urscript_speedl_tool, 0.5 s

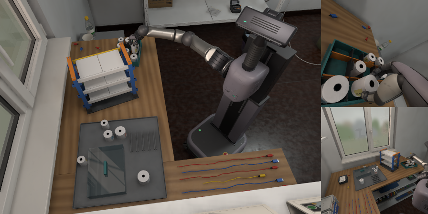R -190 1101 1230, 0 100 0, -74 0 67, 35, tips 13 14 104, 20 61 105, 5 62 105, -8 36 47. Base. Camera 1207, 0 84 54, 100 0 0

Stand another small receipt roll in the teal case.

speedl(in_tool([0.000, 0.000, 0.018, 0.00, 0.00, 0.00]), a=5)
rq_move(192)
set_thumb([0.000, 0.000, 0.000])
set_index([0.000, 0.000, 0.000])
set_middle([0.000, 0.000, 0.000])
set_ring([0.000, 0.000, 0.000])
set_base([0.000, 0.000, 0.000])
